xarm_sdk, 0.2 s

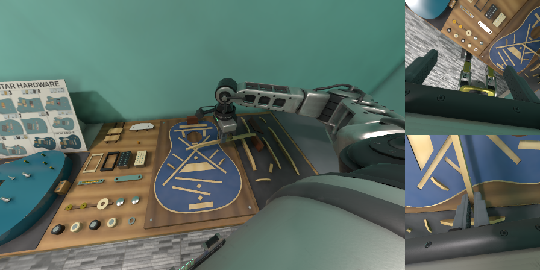R 382 -298 84, -4 -3 -100, 96 -29 -3, 7. L 458 159 497, 0 0 -100, 0 -100 0, 110. Base. Head -31 46. Camera 109 -41 492, 59 -35 -72, -51 -86 0
right.set_servo_cartesian([381.9, -298.1, 84.0, -178.5, 2.4, 72.9])
right.set_gripper_position(53)
left.set_servo_cartesian([458.2, 158.9, 496.6, -180.0, -0.1, 0.0])
left.set_gripper_position(850)
base.move(0.0, 0.0, 0.0)
head.move(-30.9, 46.4)

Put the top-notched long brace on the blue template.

right.set_servo_cartesian([390.3, -266.0, 81.0, -178.1, 2.3, 82.9])
right.set_gripper_position(0)
head.move(-30.8, 46.3)
